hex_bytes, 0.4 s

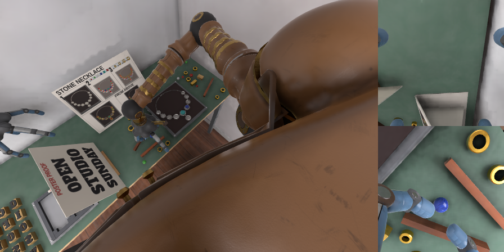R -222 774 285, 1 100 0, -69 1 -73, 31, tips 0 -25 163, 145 0 158, 0 25 162, -146 0 157. L -757 644 239, 15 98 14, -99 14 10, 190, tips 0 105 179, 105 0 179, 0 -105 179, -105 0 179. Base. Camera 811, 0 92 40, 100 0 0

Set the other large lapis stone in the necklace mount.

80980286E800800800D7B800800800800800800800800800800800800800800800800800800070800800800800800800800800800800800800800800800
